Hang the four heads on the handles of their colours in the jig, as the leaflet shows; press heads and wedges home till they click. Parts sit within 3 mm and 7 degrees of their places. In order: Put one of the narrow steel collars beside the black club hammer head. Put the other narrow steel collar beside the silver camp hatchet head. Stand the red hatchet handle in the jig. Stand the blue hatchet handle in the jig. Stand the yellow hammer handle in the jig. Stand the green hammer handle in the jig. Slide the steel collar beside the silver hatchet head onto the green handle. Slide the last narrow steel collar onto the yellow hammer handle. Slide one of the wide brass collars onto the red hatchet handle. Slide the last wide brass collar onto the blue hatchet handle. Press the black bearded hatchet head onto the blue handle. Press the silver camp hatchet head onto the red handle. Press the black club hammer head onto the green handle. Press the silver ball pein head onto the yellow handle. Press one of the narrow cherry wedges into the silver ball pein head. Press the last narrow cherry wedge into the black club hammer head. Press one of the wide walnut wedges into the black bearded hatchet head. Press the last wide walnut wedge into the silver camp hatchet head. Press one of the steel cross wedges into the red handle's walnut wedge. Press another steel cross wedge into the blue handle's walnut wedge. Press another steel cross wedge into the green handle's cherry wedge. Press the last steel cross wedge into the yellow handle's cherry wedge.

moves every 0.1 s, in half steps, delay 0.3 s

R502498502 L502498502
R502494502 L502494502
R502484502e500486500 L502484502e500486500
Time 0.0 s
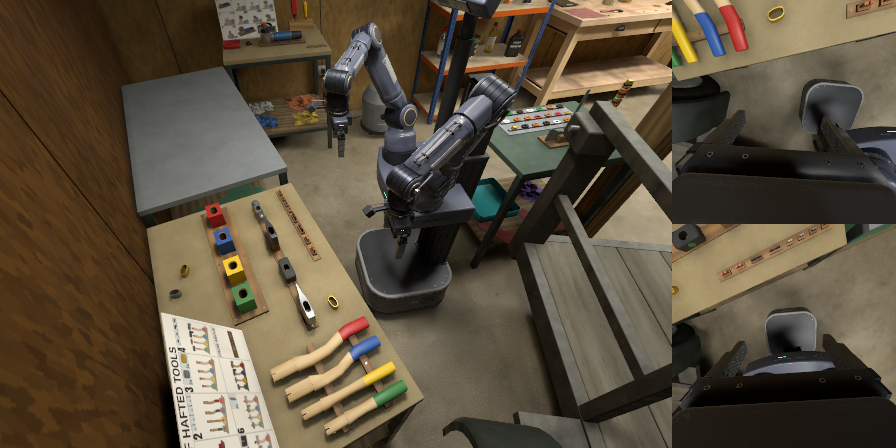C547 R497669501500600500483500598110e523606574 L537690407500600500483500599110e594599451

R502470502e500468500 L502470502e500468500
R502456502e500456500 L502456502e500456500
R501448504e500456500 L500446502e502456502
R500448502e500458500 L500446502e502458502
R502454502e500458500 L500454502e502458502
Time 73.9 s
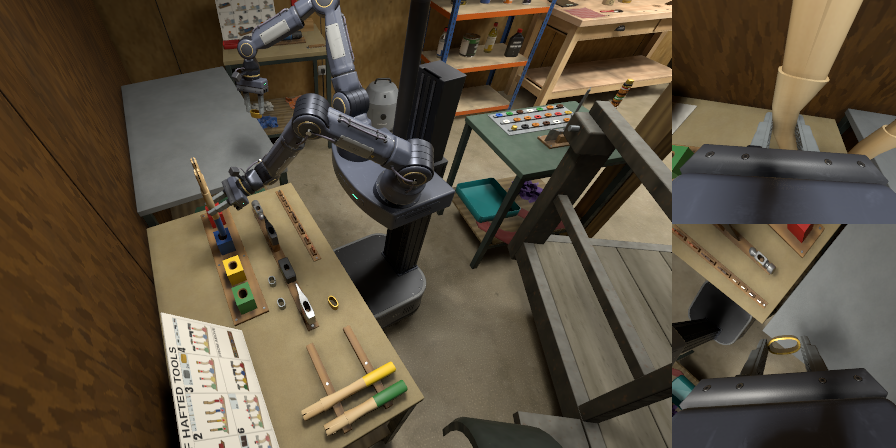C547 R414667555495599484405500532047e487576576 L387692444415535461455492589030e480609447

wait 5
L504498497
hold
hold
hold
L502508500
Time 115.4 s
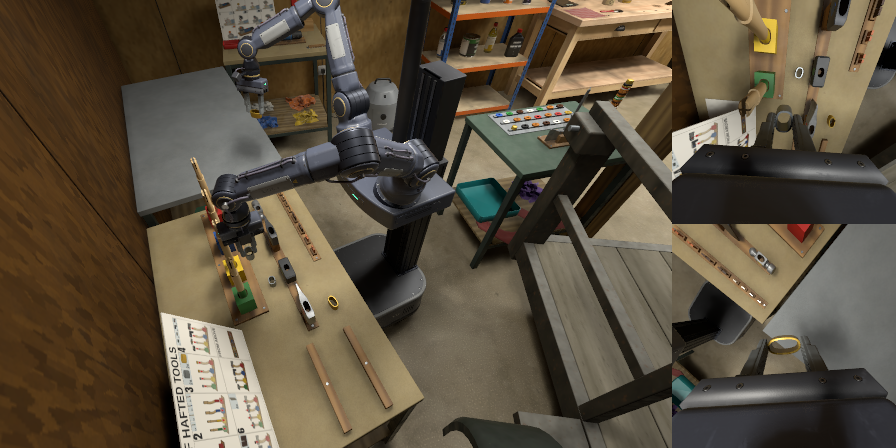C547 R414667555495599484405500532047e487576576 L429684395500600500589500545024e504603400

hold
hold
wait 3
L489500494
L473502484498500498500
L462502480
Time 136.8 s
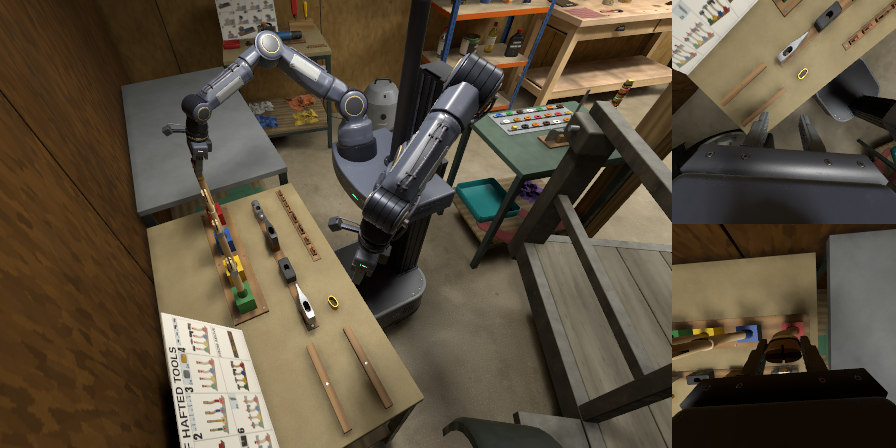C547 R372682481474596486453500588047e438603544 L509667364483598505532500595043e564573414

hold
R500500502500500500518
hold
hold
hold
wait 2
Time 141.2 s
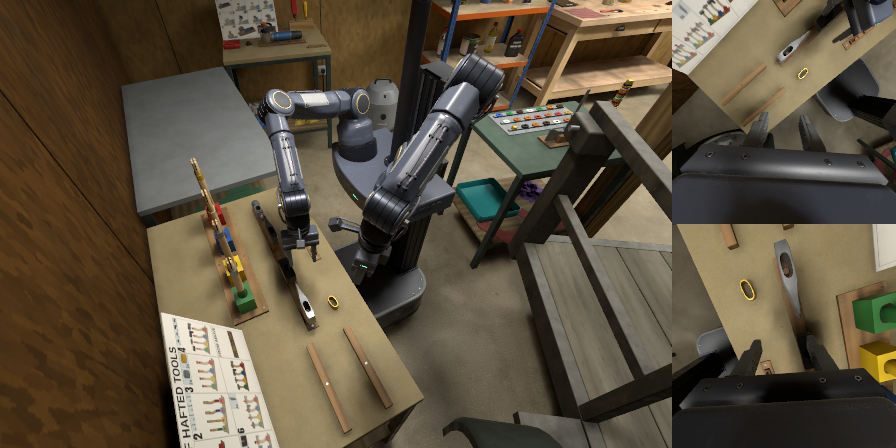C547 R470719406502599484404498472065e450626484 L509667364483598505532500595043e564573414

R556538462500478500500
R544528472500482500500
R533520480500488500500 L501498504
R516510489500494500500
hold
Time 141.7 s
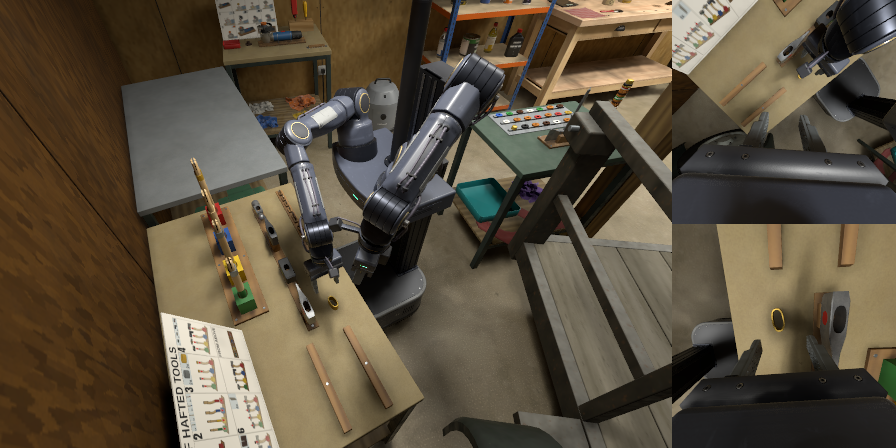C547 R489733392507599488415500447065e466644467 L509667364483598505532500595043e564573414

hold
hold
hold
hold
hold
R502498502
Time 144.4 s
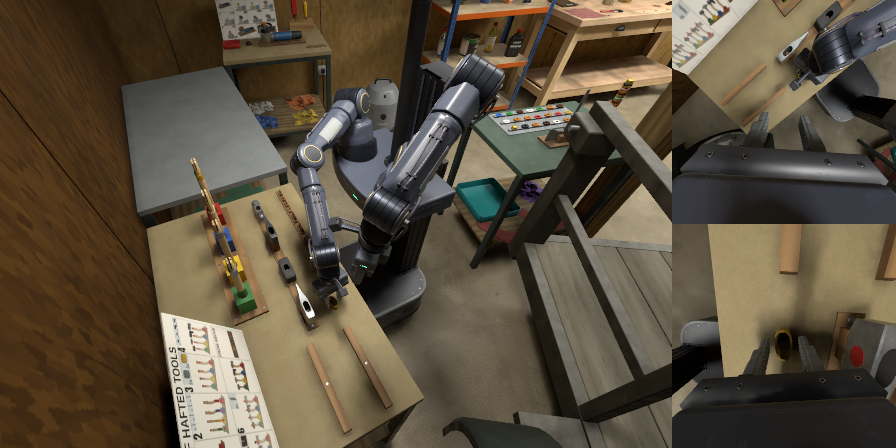C547 R492750389508599489418500443027e472657464 L509667364483598505532500595043e564573415

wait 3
R500480502
R499460504
R490438510
R477424518500502500500
R455420532
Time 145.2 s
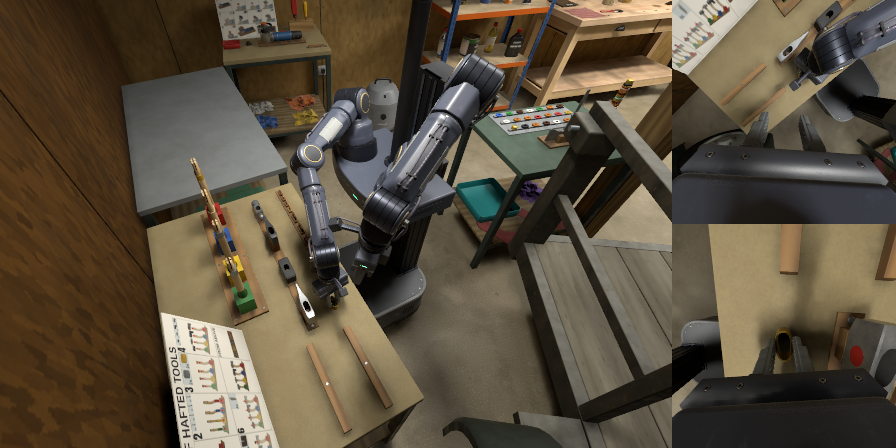C547 R492748389508599489418500443024e471654465 L509667364483598505532500595043e564573415

R437428545500502500500e433448546
R425434549500504500500e432452554
R424438552
R424438552502504500500
R426440551
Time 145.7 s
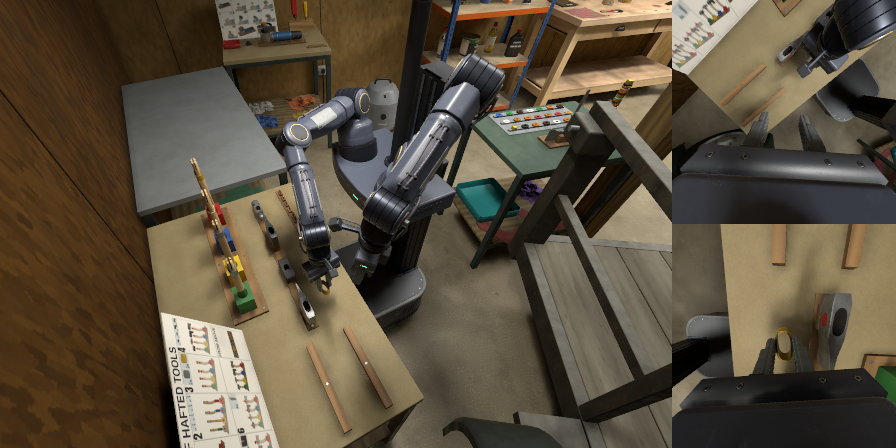C547 R481729396507599488417499444024e457638475 L509667364483598506532500595043e564573415

R424438552500504500500
R426440553
R424438554500502500500e462470563
R424440552502504500500e466476563
R422440552
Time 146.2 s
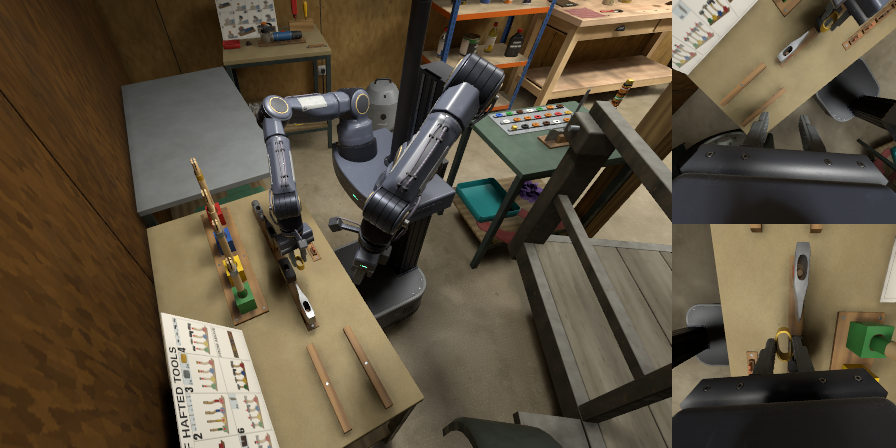C547 R461713410507599488415499447024e444626492 L509667364483598506532500595043e564573415

R422438552500504500500
R426440551
R426440551500504500500
R424440552500504500500
R422438552500504500500
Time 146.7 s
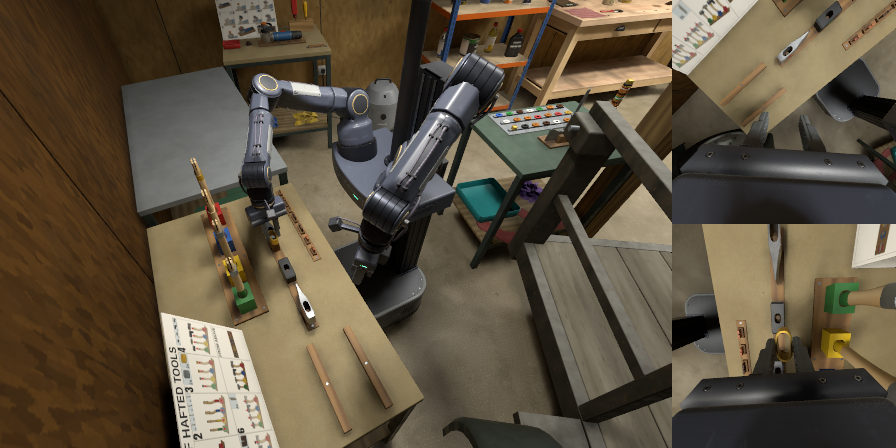C547 R440697424507599488414500450024e437618508 L509667364483598506532500595043e564573414

R424440552500504500500e493488542
R424438554e495488539
R426440553500504500500e495490531
R426438551e498490525
R433448546e499496516
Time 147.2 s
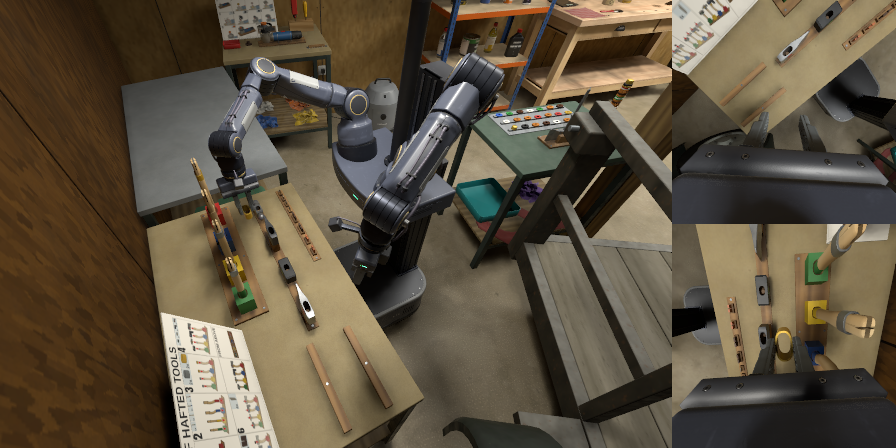C547 R420681437507599487412500452024e435613521 L509667364483598505532500595043e564573414

R446456538500502502500e499496508
R457464532
R471476521500502500500
R484486513
hold
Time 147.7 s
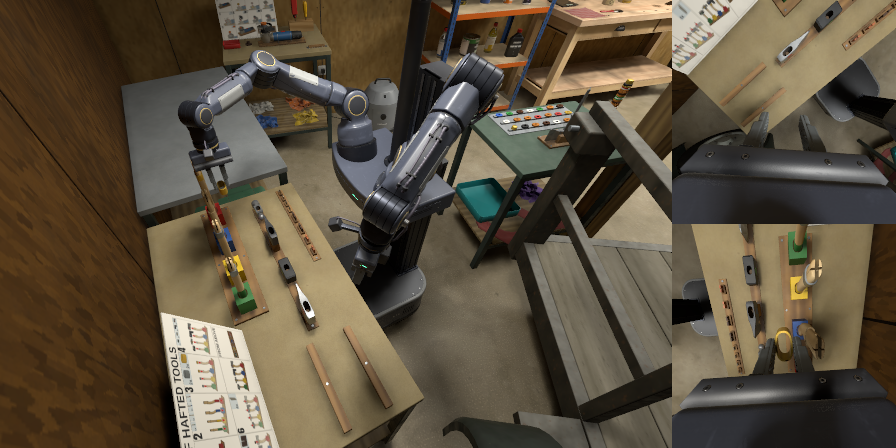C547 R403669448506599487411500454024e435611526 L509667364483598505532500595043e564573415

hold
hold
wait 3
R491500493502500502500
R479500485
R470502481502500502500
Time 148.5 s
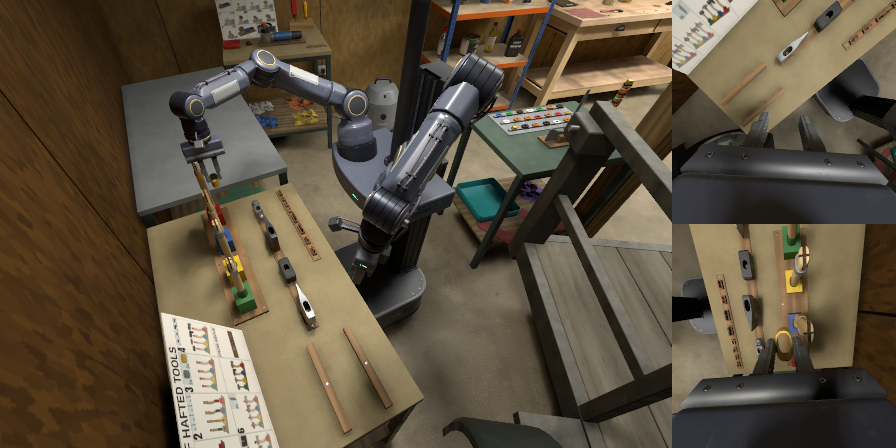C547 R399665451506599487411500455024e435611526 L509667364483598505532500595043e564573414

R466502479503500504500
R473506482
R480510487502500502500
R489512496
R498512500
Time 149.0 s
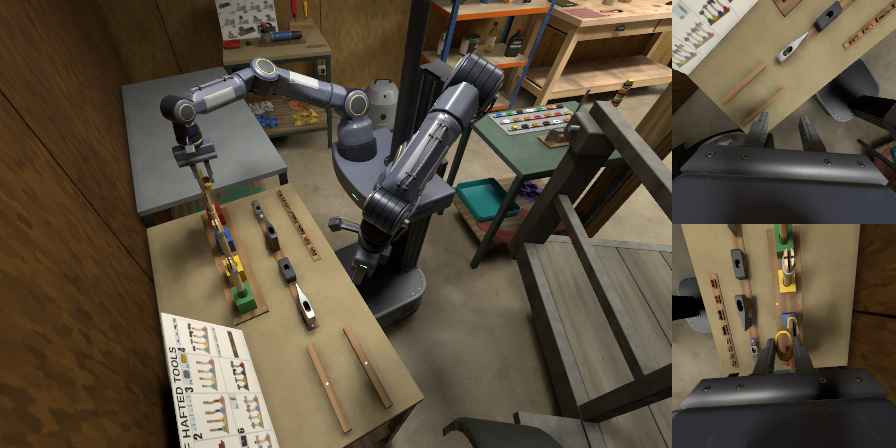C547 R392666446505599490411500455024e436616514 L509667364483598505532500595043e564573415

R501512504
R501510504
R501510504
R502510502
hold
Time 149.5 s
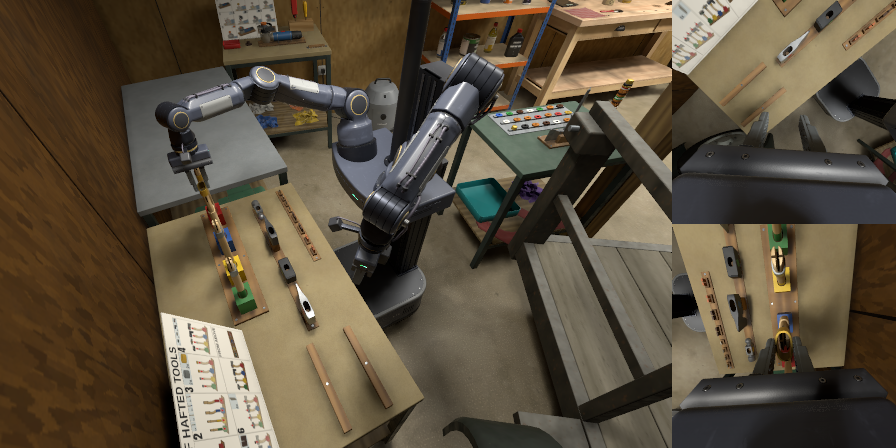C547 R390670445504599491411500455024e436618512 L509667364483598505532500595043e564573415

hold
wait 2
R501498504
hold
hold
R503496504
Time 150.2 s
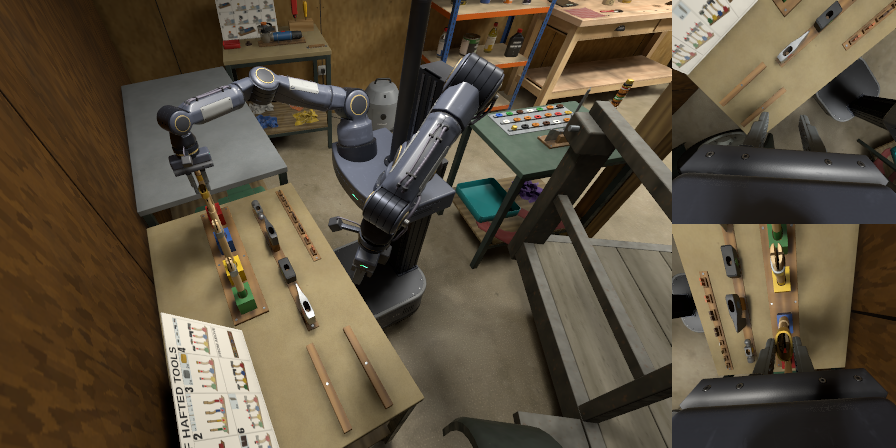C547 R390672445505599491411500455024e435619512 L509667364483598505532500595043e564573415

hold
R503498504
R501502504
R501512504
R503526504
R502534502
R500538502
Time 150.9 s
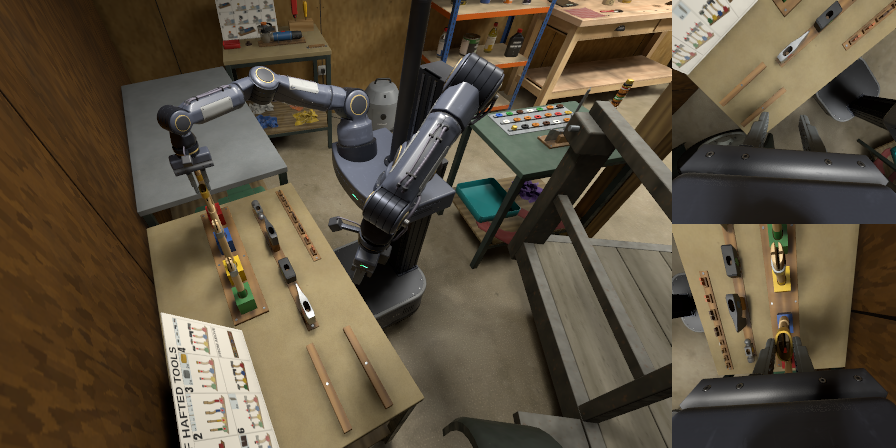C547 R390672445504599491411500455024e435619513 L509667364483598505532500595043e564573415

R501540504
R501538504
R501532504
R503526504
R502518502
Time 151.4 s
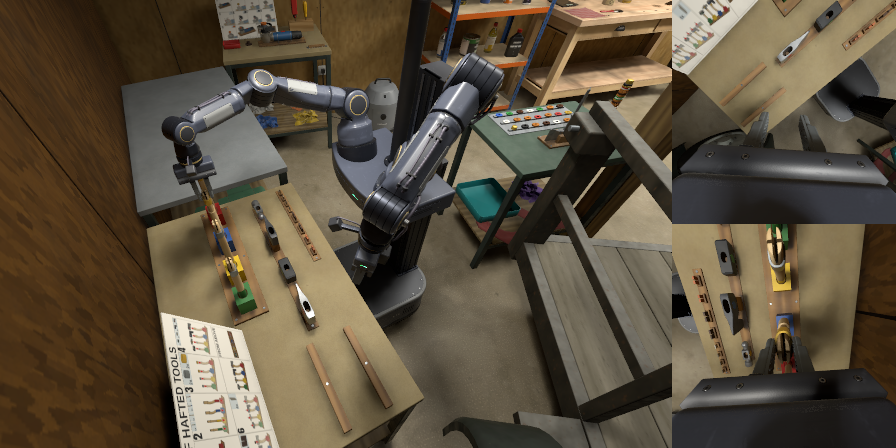C547 R390682445505599491411500455024e433623514 L509667364483598505532500595043e564573415

R502512502e496514503
R500506502
hold
hold
hold
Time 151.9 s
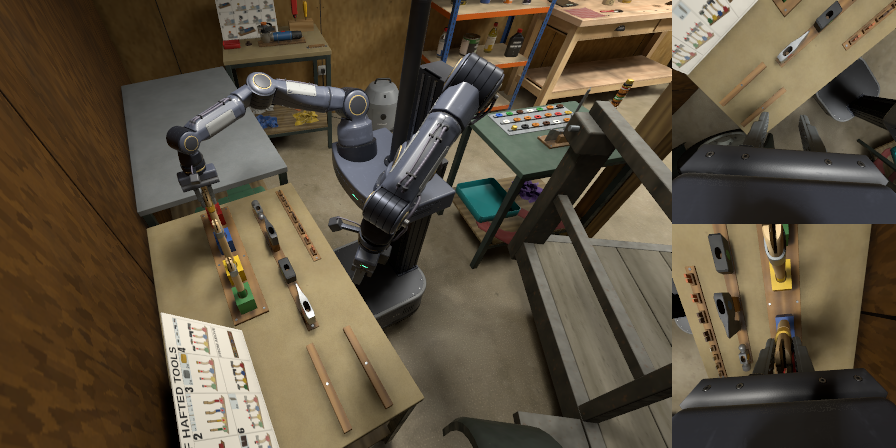C547 R390688445504599491411500455024e432625515 L509667364483598505532500595043e564573415

R503498504500500500519
hold
hold
hold
hold
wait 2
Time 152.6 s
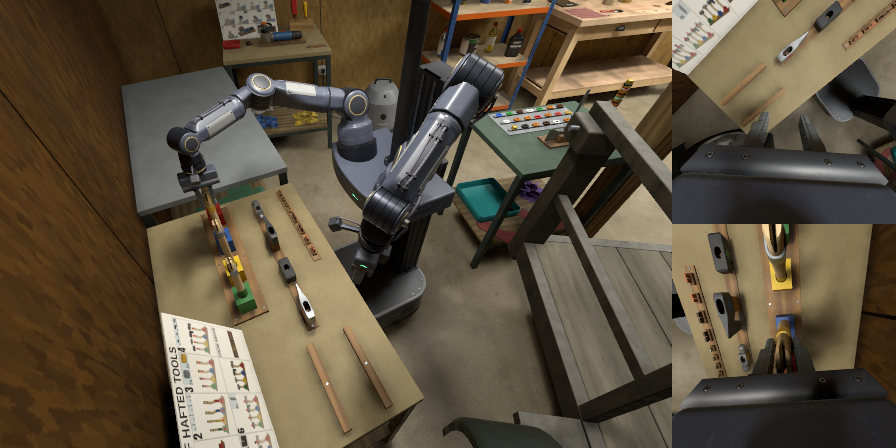C547 R390688445505599491411500455040e432625515 L509667364483598505532500595043e564573415

hold
R500480502500500500506
R500462502
R502444502
R504438501
R502428502
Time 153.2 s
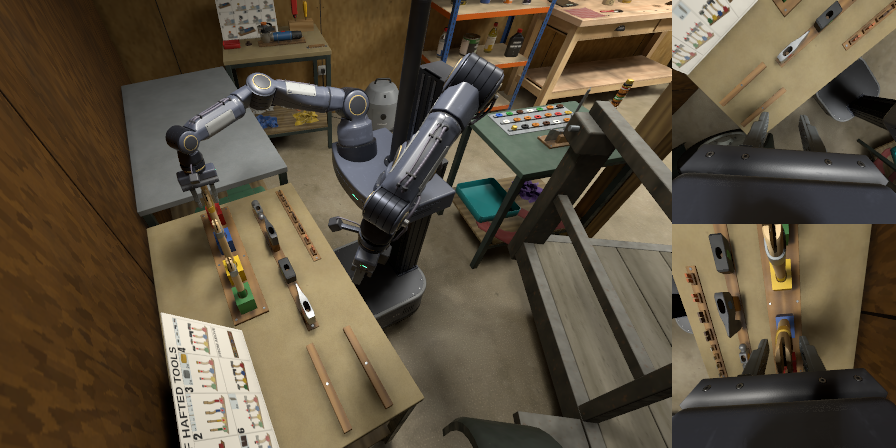C547 R390684445505599491411500455043e433624515 L509667364483598505532500595043e564573415

R503424504
R507414505
R515410506
R540446511500500502500
R562490518502500502500e496466560
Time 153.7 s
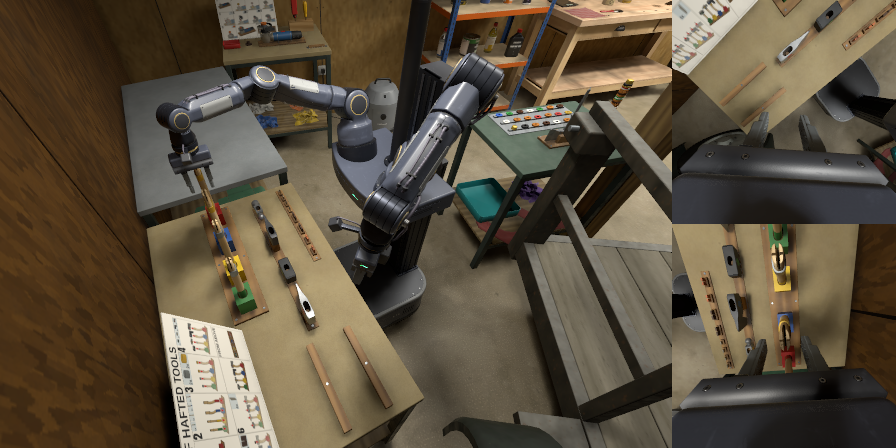C547 R390665445505599491411500455049e437616512 L509667364483598505532500595043e564573415

R568540521
R560574516502500500500
R557592515
R555594513502500500500
R553592513e487518520
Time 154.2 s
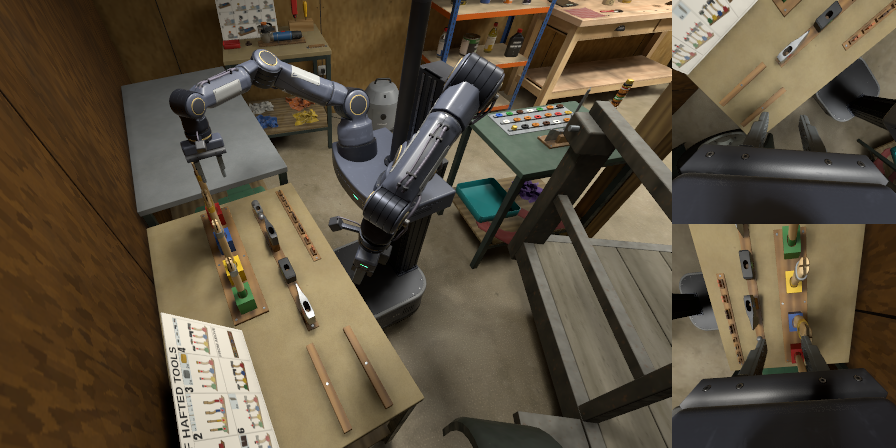C547 R404666448503600492411500455049e437609523 L509667364483598505532500595043e564573414

R551594514500500502500e486522515
R551594514e487522508
R553590513502500500500e490522500
R553592513502500500500e489526494
R551590514e490528490
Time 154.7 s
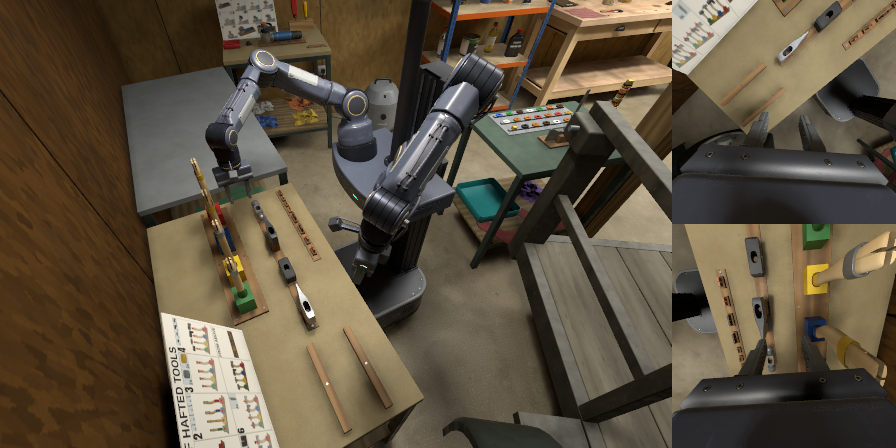C547 R418692451502600494411499455049e434613529 L509667364483598505532500595043e564573414

R545582513e492526487
R539568512502500500500e493526485
R530550507e495520485
R521534506e496514490
R511516504e497508496
